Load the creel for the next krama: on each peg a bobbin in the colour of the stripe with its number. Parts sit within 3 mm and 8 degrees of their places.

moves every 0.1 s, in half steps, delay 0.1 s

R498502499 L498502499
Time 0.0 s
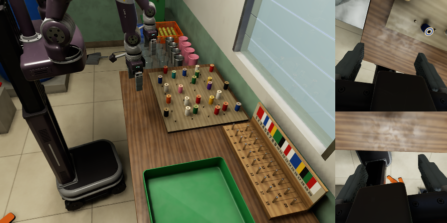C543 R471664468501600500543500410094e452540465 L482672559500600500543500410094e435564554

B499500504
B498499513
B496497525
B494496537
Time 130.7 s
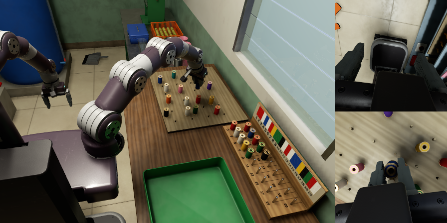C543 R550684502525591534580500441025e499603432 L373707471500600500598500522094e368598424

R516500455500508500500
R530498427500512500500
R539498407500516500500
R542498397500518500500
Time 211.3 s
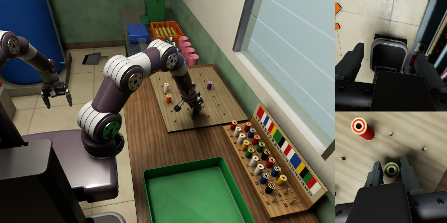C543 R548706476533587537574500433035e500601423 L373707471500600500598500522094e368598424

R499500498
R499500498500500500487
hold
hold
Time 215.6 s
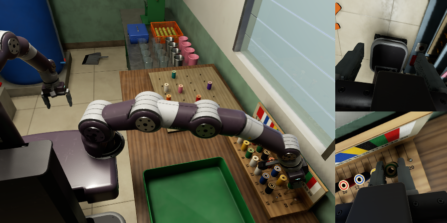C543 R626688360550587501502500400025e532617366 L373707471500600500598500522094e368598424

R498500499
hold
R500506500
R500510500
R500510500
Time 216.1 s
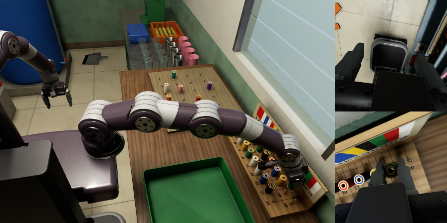C543 R626689360550587501502500400025e532618366 L373707471500600500598500522094e368598424

R500510500
R498510499
R498510499
R498510499
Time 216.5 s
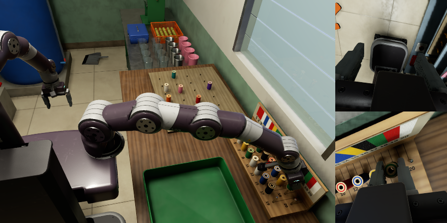C543 R627691360550587501502500400025e533620366 L373707471500600500598500522094e368598424

R498512499
R499512498
R498514499
R498512499
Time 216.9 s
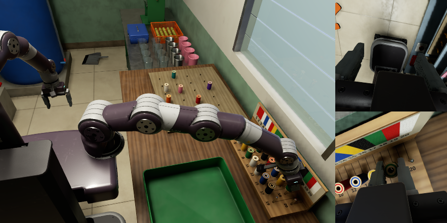C543 R627694360550587501502500400025e533621366 L373707471500600500598500522094e368598424

R498510499
R498510499
R498510499
R498512499
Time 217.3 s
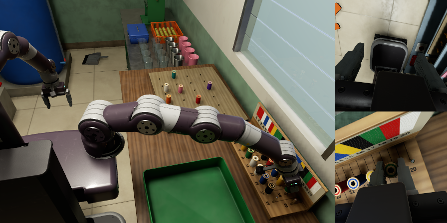C543 R627696360550587501502500400025e533623366 L373707471500600500598500522094e368598424

R498512499
R498512499
R499512498
R499512498
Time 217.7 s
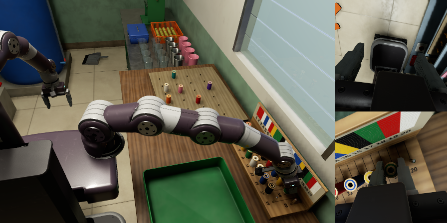C543 R627699360550587501502500400025e533625366 L373707471500600500598500522094e368598424

R498512499
R498510499
R498510499
R498510499
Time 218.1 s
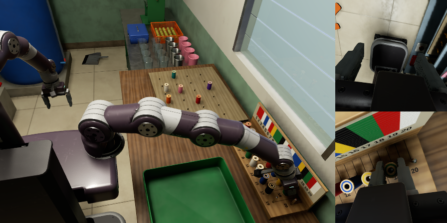C543 R626701360550587501502500400025e533627366 L373707471500600500598500522094e368598424

hold
hold
R498502499500500500510
R498502499502500501505
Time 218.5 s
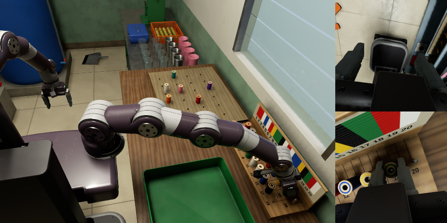C543 R627702360550587501502500400025e533628366 L373707471500600500598500522094e368598424

R498500499
R499492498500500500500
R498482499
R498468499
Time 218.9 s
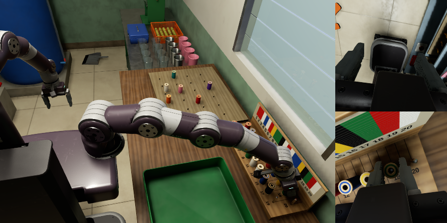C543 R627701360550587501502500400030e533626365 L373707471500600500598500522094e368598424

R500456500
R493454513500498500500
R482458530500496500505
R467470555499492502500
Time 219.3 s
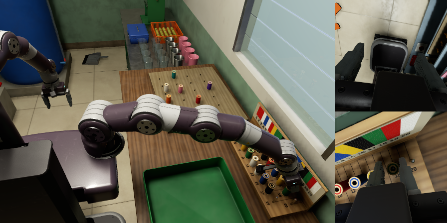C543 R626692362550587502503500400032e532617367 L373707471500600500598500522094e368598424

R454486581498488501500
R446496595498486501500
R444500601499484502500
R445500597499482502500
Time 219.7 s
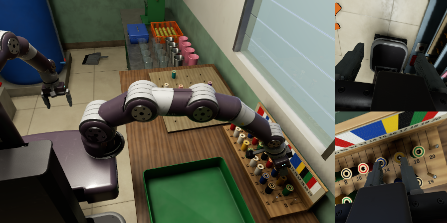C543 R616689380549587505512499401035e527604376 L373707471500600500598500522094e368598424

R445500599499482504500
R444500601501482504500
R444502601501482502500
R444502601501480502500
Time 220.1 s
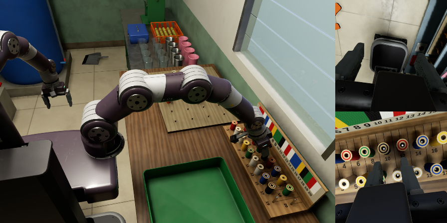C543 R603689404547588511526499403035e521598386 L373707471500600500598500522094e368598424

R444500601501480504500
R444502601499480504500
R446502602499480502500
R446502602501480502500
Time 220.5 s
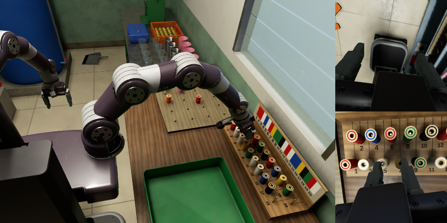C543 R593689423543589516538498408035e516595397 L373707471500600500598500522094e368598424

R444500601501480504500
R444500601501478504500
R444500601501478502500
R444500601499480502500
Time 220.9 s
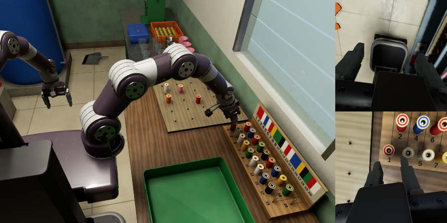C543 R581689445538590523552499415035e511594406 L373707471500600500598500522094e368598424

R444500601499480502500
R447502600501478502500
R445504599501478502500
R447510598499480502500
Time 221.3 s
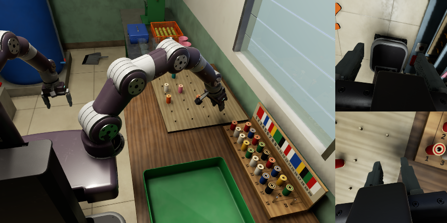C543 R569689467533590527564499424035e506597417 L373707471500600500598500522094e368598424

R447518598499480502500
R449524592501482502500
R453524585502482501500
R461518568502486501500
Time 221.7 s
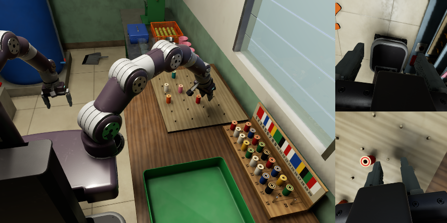C543 R558693488528591531574500433035e502605427 L373707471500600500598500522094e368598424

R473508547502490501500
R485502527
R494502509
hold
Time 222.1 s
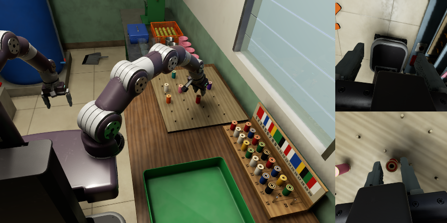C543 R553695497526591533578500438035e501609431 L373707471500600500598500522094e368598424

hold
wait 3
R501498496
hold
hold
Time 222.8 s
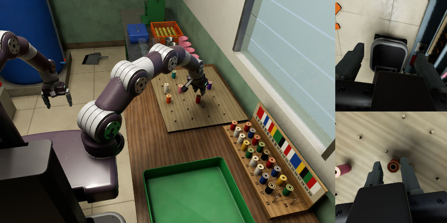C543 R553695497526591533578500438035e501608431 L373707471500600500598500522094e368598424

R499510496
R499524496
R499534498
R499538498
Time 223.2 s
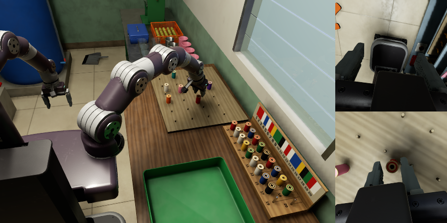C543 R553698497526591533578500438035e501611431 L373707471500600500598500522094e368598424

R499534498
R499526498
R499516498
hold
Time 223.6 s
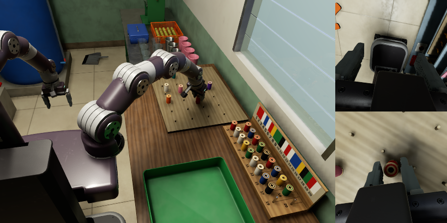C543 R553705497526591533578500438035e502616432 L373707471500600500598500522094e368598424

R499502498
R499500498500500500487
hold
hold
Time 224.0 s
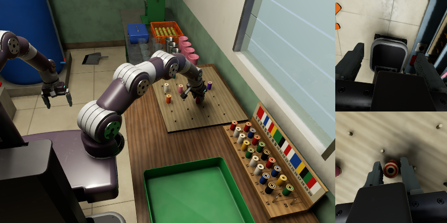C543 R553705497526591533578500438025e502616432 L373707471500600500598500522094e368598424

hold
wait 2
R499490498
R499478498
R499462498
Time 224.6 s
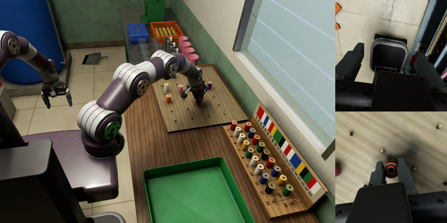C543 R553704497526591533578500438025e502614432 L373707471500600500598500522094e368598424

R501450498
R503436490
R506432477500504500500
R519440453500508500500
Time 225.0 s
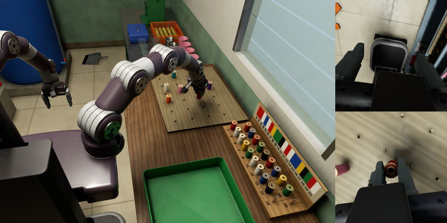C543 R554691495527590533578500437025e501604429 L373707471500600500598500522094e368598424

R528460427498512499500
R534480410498516499500
R539494399500518500500
R542500395500518500500
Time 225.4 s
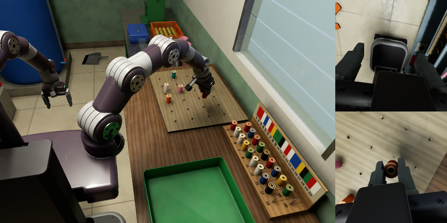C543 R560685480530590531572500430025e503594419 L373707471500600500598500522094e368598424

R540500395498518499500
R540500397498518499500
R540502397498518499500
R540502395498520499500
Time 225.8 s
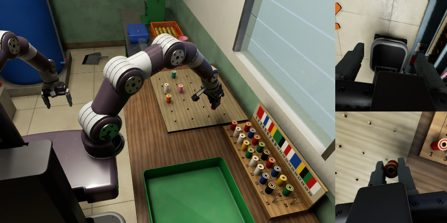C543 R570685455534590526561500421025e506590409 L373707471500600500598500522094e368598424

R540502395498520499500
R541500393498520499500
R541500393498520499500
R540502395498520499500
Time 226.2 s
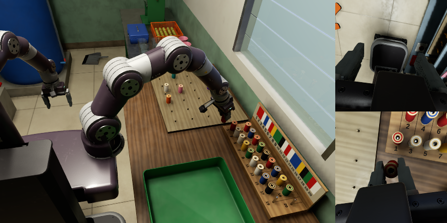C543 R578685436537591521550499413025e510588399 L373707471500600500598500522094e368598424

R542502395498520499500
R540502395498518499500
R540502395498518499500
R540500395498520499500
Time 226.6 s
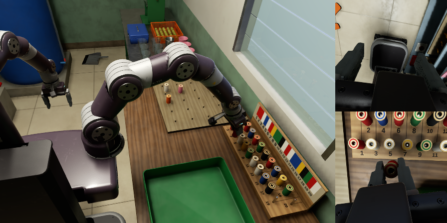C543 R587685413539591515538499407025e514588389 L373707471500600500598500522094e368598424

R540500395498520499500
R540502395500518500500
R540502397500518500500
R540500397501518498500
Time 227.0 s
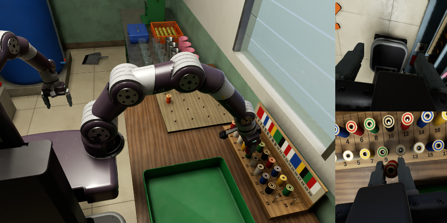C543 R596685391540591509525499403025e518591378 L373707471500600500598500522094e368598424

R542500395501518498500
R540502397500518500500
R539502399501518498500
R537510406501516498500
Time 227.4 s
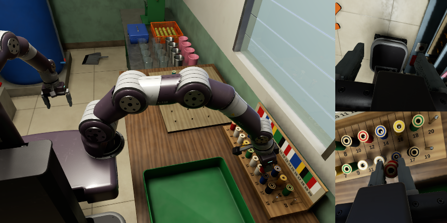C543 R605685369541591505512500401025e523597368 L373707471500600500598500522094e368598424

R532518417501514498500
R523516436499510498500
R516510457499506498500
R508504477
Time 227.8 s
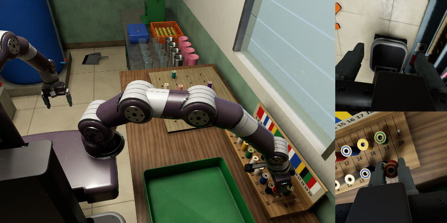C543 R611688352542591501503500400025e526604361 L373707471500600500598500522094e368598424

R502500492500502500500
hold
hold
hold
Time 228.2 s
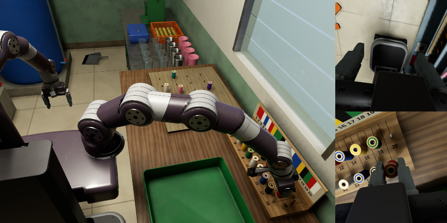C543 R612688351542591501502500400025e527605361 L373707471500600500598500522094e368598424

hold
R498502501
hold
R498500501
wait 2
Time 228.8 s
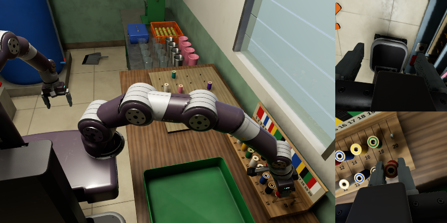C543 R612688352542591501502500400025e527605361 L373707471500600500598500522094e368598424

hold
R498504499
R498508499
R498510499499500502500
R499510498
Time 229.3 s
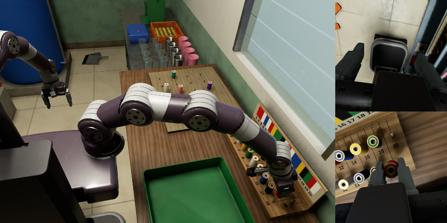C543 R612689352542591500502500400025e527606361 L373707471500600500598500522094e368598424

R499512498
R498512499
R498510499
R498510499
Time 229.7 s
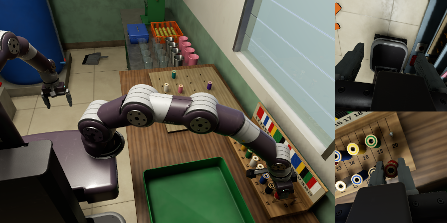C543 R612692352541591500502500400025e528607361 L373707471500600500598500522094e368598424

R498512499
R498512499
R498512499
R498512499
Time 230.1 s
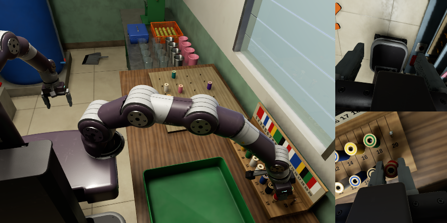C543 R612695352541591500502500400025e528609361 L373707471500600500598500522094e368598424

R498512499
R498512499
R498512499
R498512499
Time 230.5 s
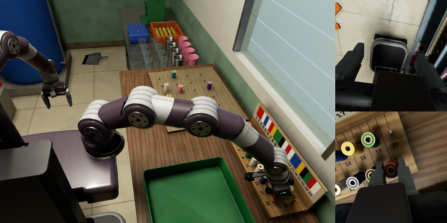C543 R612697352541591500502500400025e528611361 L373707471500600500598500522094e368598424

R498512499
R498512499
R498510499
R498510499
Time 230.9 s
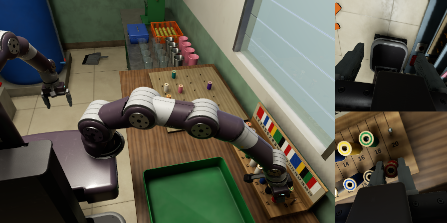C543 R612699352541591500502500400025e529612361 L373707471500600500598500522094e368598424

R498512499
R498512499
R498512499
R498508499
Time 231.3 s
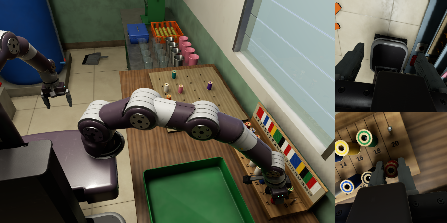C543 R612702352541591500502500400025e529614361 L373707471500600500598500522094e368598424

hold
hold
R498502499500500500510
R498502499500500500505
hold
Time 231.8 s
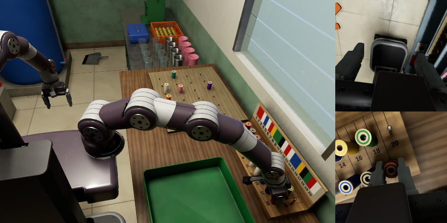C543 R612702352541591500502500400035e529614361 L373707471500600500598500522094e368598424

hold
R499496498
R499486498
R498474499
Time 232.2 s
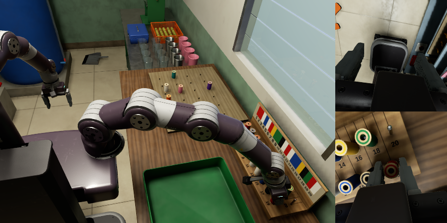C543 R612702351541591500502500400030e529613361 L373707471500600500598500522094e368598424

R498462499
R495456505500498500500
R487456517500496500500
R475464539498494499504
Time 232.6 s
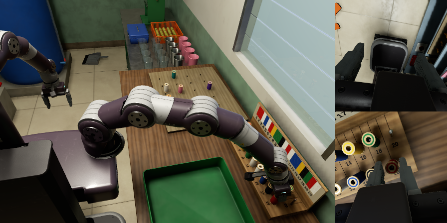C543 R611692353541591501503500400030e527606362 L373707471500600500598500522094e368598424

R460478564496492501500
R447492583496488501500
R443500591496486501500
R441502592496484501500
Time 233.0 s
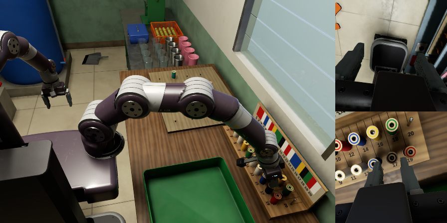C543 R602689367542591501510496401034e521595371 L373707471500600500598500522094e368598424

R440500594498482499500
R443500592500482500500
R442502594500482500500
R442502594500480500500
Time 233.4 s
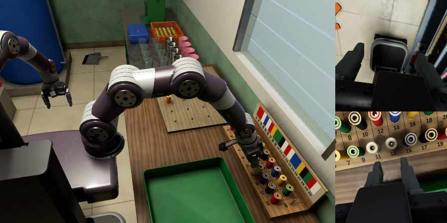C543 R590689387542591504522494403034e515589381 L373707471500600500598500522094e368598424

R442502594502478499500
R442500594502478499500
R442502594502480499500
R441502598504478499500
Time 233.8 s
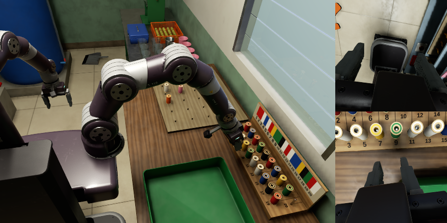C543 R578689407542590511537494407034e509585390 L373707471500600500598500522094e368598424

R441500598504476499500
R442500596502476501500
R441502598502478501500
R439502598504478499500
